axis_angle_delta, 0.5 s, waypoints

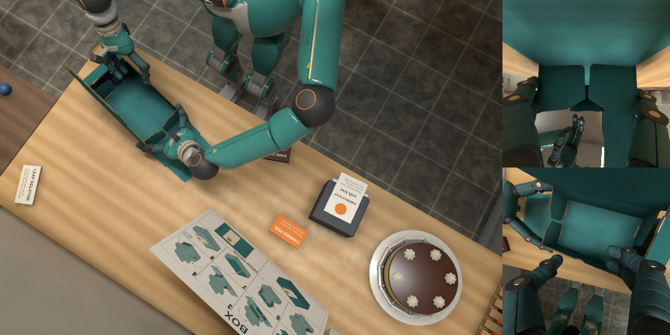R 438 -62 130, 23 28 -93, 20 -95 -24, 64, tips 0 -44 146, 12 38 146, -12 37 147. L 499 55 43, -15 -83 -54, 98 -20 3, 126, tips 0 78 143, 12 -75 146, -12 -76 146. Base. Camera 636 465 1105, -17 -13 -98, -57 82 -1

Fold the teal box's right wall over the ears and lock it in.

right position: 0.1 -2.1 1.2; rotation: 0.14 -0.17 -0.98 19.9; gripper: 6.2; thumb: 0.0 0.3 0.0; index: 0.0 0.1 0.0; middle: 0.0 0.2 0.0
left position: 0.0 0.0 -0.2; rotation: 0.98 0.09 -0.18 0.1; gripper: 12.3; thumb: 0.0 -0.4 0.2; index: 0.0 0.6 0.2; middle: 0.0 0.3 0.1
